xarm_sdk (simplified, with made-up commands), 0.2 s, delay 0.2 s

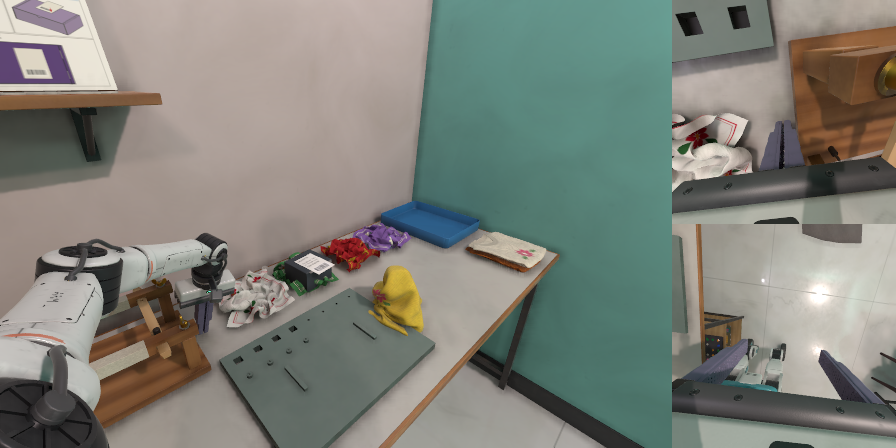R 416 -145 416, 0 0 -100, 0 -100 0, 128. L 287 783 28, -14 25 -96, -99 -1 15, 3. Base. Head 49 24. Camera 131 69 614, 60 69 -41, 75 -66 0
right.set_servo_cartesian([416.1, -145.1, 415.8, 180.0, 0.0, 0.0])
right.set_gripper_position(850)
left.set_servo_cartesian([287.5, 783.2, 28.1, 171.4, 14.2, -91.7])
left.set_gripper_position(20)
base.move(0.0, 0.0, 0.0)
head.move(48.7, 24.1)

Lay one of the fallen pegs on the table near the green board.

right.set_servo_cartesian([416.0, -145.3, 415.6, 180.0, 0.0, 0.0])
left.set_servo_cartesian([271.5, 784.3, 20.3, 171.4, 14.3, -91.7])
left.set_gripper_position(43)
base.move(-0.1, 0.0, 0.0)
